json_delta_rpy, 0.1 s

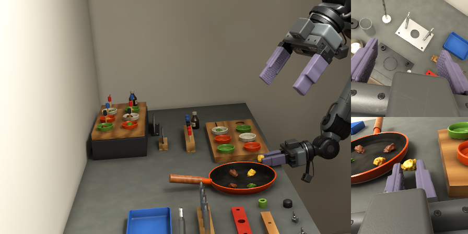R 332 -179 18, 100 4 -7, 4 -100 0, 22. L 462 383 420, 67 22 -71, 31 -95 0, 94. Base. Camera 792 1320 673, -12 -95 -30, -99 15 -7

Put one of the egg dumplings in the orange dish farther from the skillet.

{"right": {"grip": 0.39}}
